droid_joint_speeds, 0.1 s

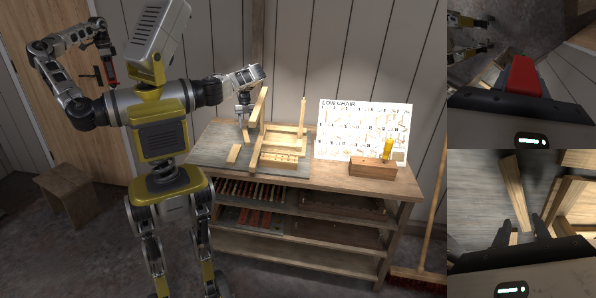R joints 86 62 -124 58 -67 73 8, 392 -517 853, -25 8 -96, -31 -95 0, 44. L joints 124 24 -103 75 -60 99 141, 479 116 1225, 0 -2 -100, 100 1 0, 42. Torso joints 472. Base. Camera -943 83 1620, 80 -28 -53, -35 -93 -4

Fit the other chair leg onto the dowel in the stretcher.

[-0.15, -0.08, 0.02, -0.13, 0.07, -0.09, -0.07, 0.60, 0.00, -0.01, 0.00, -0.01, 0.00, 0.00, 0.00, 0.71, 0.000, 0.000, 0.000, 0.00]
